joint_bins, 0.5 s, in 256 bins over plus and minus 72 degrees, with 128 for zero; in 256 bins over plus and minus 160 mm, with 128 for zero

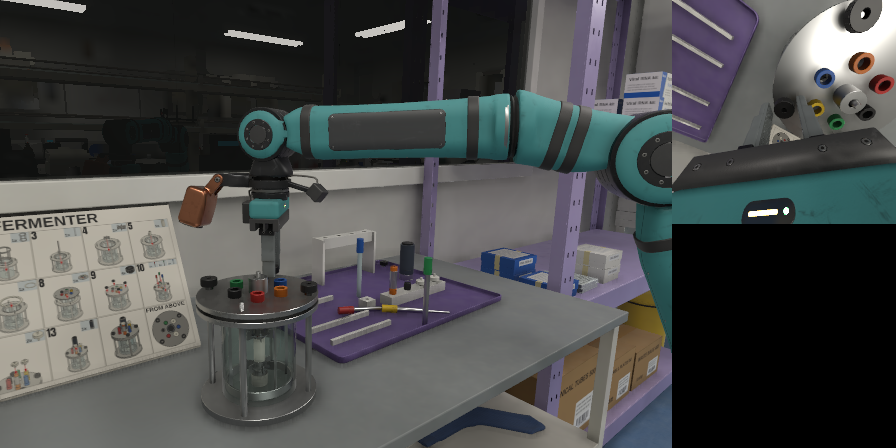R joints -36 17 75 0 88 -12, 683 452 991, 0 0 -100, -75 66 0, 34. Base. Camera 18 842 1212, 77 -61 -19, -62 -78 2

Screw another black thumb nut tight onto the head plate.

128 128 129 128 127 22 78 128 128 128
